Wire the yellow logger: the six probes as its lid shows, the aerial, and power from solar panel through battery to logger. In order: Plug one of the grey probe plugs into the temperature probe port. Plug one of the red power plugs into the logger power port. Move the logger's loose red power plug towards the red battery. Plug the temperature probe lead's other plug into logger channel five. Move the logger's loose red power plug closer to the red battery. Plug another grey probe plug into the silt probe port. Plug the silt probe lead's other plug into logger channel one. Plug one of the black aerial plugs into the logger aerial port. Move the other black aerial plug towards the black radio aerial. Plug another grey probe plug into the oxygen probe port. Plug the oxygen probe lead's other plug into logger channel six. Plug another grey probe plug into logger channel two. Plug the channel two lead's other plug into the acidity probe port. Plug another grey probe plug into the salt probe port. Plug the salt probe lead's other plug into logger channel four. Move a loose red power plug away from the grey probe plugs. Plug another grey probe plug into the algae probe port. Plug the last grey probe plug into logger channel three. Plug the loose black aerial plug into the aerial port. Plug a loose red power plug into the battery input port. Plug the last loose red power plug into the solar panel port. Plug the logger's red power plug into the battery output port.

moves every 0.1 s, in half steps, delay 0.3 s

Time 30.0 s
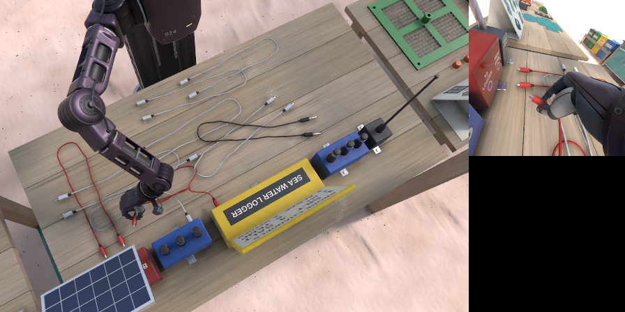C571 R441796301501593462400501500003t514529604i514550605m505538553r491536547l482535543e422717352

R501520494t501519493i504481492
Rt499511496i502488495
Rt499509497i501491497
R500498502t499510497i502491497
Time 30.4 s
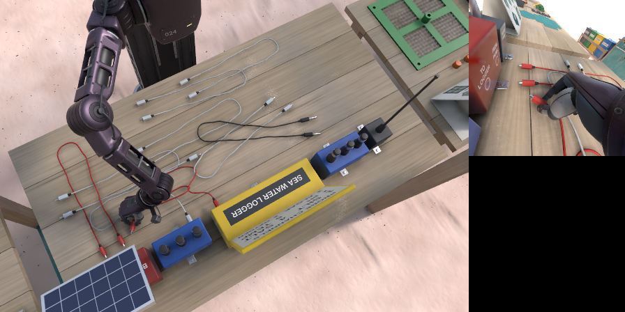C571 R440803298499593463400500502002t514529604i513550605m505538553r491536547l482535543e425723351

hold
hold
R500498504t500505499i501495499
R499498506t501500500i499500500
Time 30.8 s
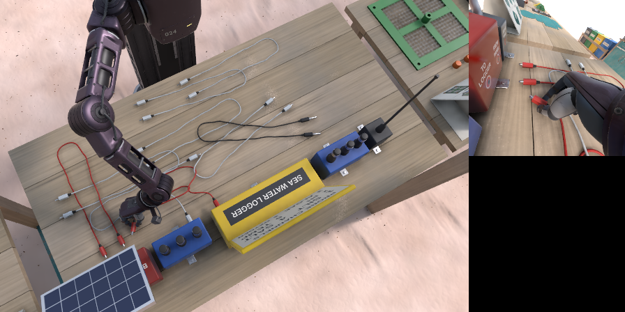C571 R440804297500593463400500502003t513528604i513550605m505538553r491536547l482535543e426724351

Rt500498500i499502500
R498496504t500496500i499504500
R499486506500500496500t499493500i500507500m500500502r500500501l500500501
R495474513499500490500t499493500i500507500m500498504r500500503l501498502
